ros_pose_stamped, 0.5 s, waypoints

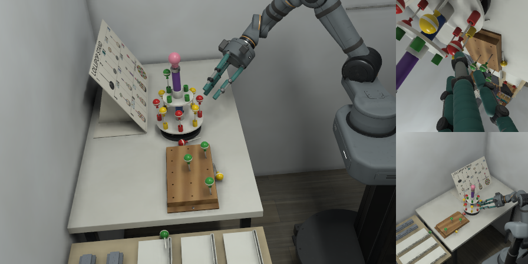R 564 -135 152, 59 65 -48, -41 -28 -87, 36. Base. Camera 522 1007 906, 6 -77 -63, -100 -4 -4
pose: {position: {x: 0.5642, y: -0.1349, z: 0.1518}, orientation: {x: -0.784, y: 0.358, z: -0.154, w: 0.484}}
gripper: {position: 0.0362}
base: {forward: 0.0000, left: 0.0000, turn_left: 0.000}

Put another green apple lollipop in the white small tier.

pose: {position: {x: 0.5427, y: 0.0222, z: 0.1524}, orientation: {x: -0.840, y: 0.476, z: -0.122, w: 0.229}}
base: {forward: 0.0000, left: -0.0001, turn_left: 0.000}
